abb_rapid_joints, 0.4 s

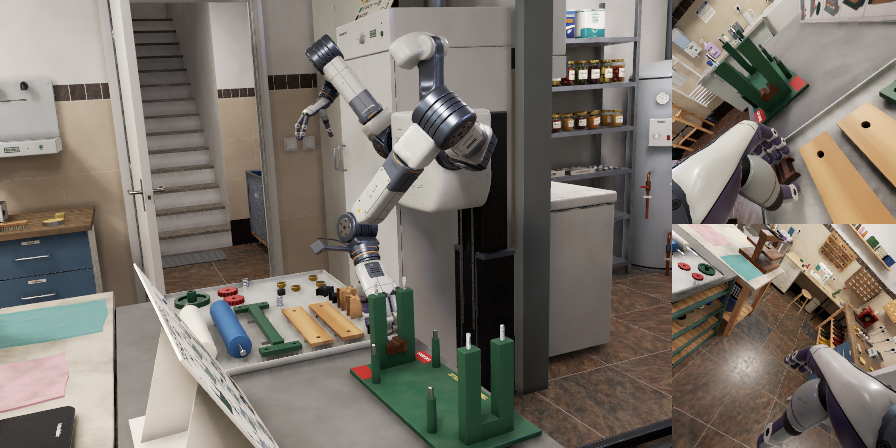R joints 148 15 74 104 68 95 57, 193 -596 380, 0 0 -100, 100 0 0, 96, tips 15 -12 123, 21 106 124, 4 106 125, -13 107 122, -28 104 102. L joints -64 134 26 117 69 -77 160, 431 388 24, 0 0 -100, -2 -100 0, 41, tips 15 -19 125, 21 -75 126, 4 -75 126, -13 -76 122, -27 -77 109. Torso joints 746. Base. Camera 914 1488 501, -34 -92 -20, -93 36 -6
T_ROB_R: MoveAbsJ [147.9,15.5,73.6,103.9,67.9,94.9,56.7], vmax, fine, tool0;
T_ROB_R: g_MoveTo 96.0;
T_ROB_R: Set_thumb [14.9,-12.0,123.1];
T_ROB_R: Set_index [21.1,105.6,124.2];
T_ROB_R: Set_middle [3.9,106.3,125.3];
T_ROB_R: Set_ring [-12.6,106.7,121.6];
T_ROB_R: Set_little [-28.1,104.4,102.2];
T_ROB_L: MoveAbsJ [-64.3,133.6,26.0,117.2,69.1,-76.9,160.0], vmax, fine, tool0;
T_ROB_L: g_MoveTo 41.5;
T_ROB_L: Set_thumb [14.9,-18.8,124.5];
T_ROB_L: Set_index [21.3,-75.4,125.5];
T_ROB_L: Set_middle [3.7,-75.0,125.7];
T_ROB_L: Set_ring [-12.9,-75.9,121.5];
T_ROB_L: Set_little [-27.3,-77.4,109.0];
Set_torso [745.8];
Set_base [0.0,0.0,0.0];

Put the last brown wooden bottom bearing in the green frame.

T_ROB_L: MoveAbsJ [-64.2,133.6,26.0,117.2,69.1,-76.9,160.0], vmax, fine, tool0;
T_ROB_L: g_MoveTo 29.7;
T_ROB_L: Set_thumb [14.9,-23.7,124.5];
T_ROB_L: Set_index [21.3,-68.6,125.5];
T_ROB_L: Set_middle [3.7,-68.0,125.7];
T_ROB_L: Set_ring [-12.9,-70.9,121.5];
T_ROB_L: Set_little [-27.3,-71.4,109.0];
Set_base [-0.1,0.0,0.0];
